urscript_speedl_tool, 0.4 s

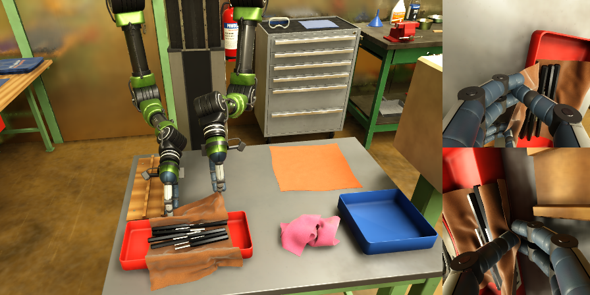R -175 678 706, 1 79 -61, -1 61 79, 0, tips 0 -4 146, 12 4 147, -12 3 147. L -28 609 736, 3 97 -24, 16 -24 -96, 0, tips 0 3 144, 12 0 146, -12 -1 147. Base. Camera 1560, -2 54 84, 100 4 0

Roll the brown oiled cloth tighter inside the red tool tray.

speedl(in_tool([0.001, -0.008, -0.013, -0.09, -0.06, 0.01]), a=5) # right
rq_move(255) # right
set_thumb([0.000, 0.000, 0.000]) # right
set_index([0.000, 0.000, 0.000]) # right
set_middle([0.000, 0.003, 0.002]) # right
speedl(in_tool([0.001, 0.008, 0.001, 0.00, 0.00, 0.00]), a=5) # left
rq_move(255) # left
set_thumb([0.000, 0.000, 0.000]) # left
set_index([0.000, 0.000, 0.000]) # left
set_middle([0.000, 0.000, 0.000]) # left
set_base([0.000, 0.000, 0.000])
